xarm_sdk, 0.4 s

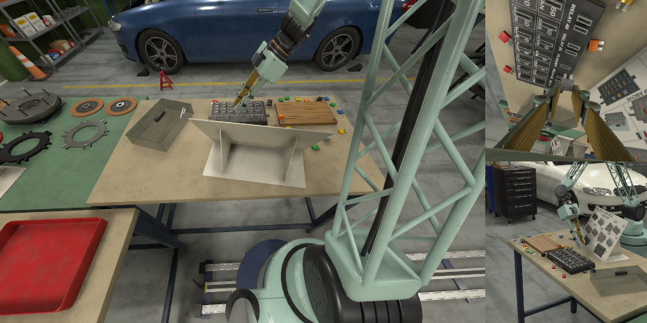R 695 193 134, -5 57 -82, -98 -19 -7, 27. Camera 52 207 583, 58 -3 -82, -4 -100 0
arm.set_servo_cartesian([695.2, 193.1, 134.4, -174.8, 34.9, -75.8])
arm.set_gripper_position(131)

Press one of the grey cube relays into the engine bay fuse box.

arm.set_servo_cartesian([709.3, 245.3, 123.3, -179.1, 47.0, -88.6])
arm.set_gripper_position(103)
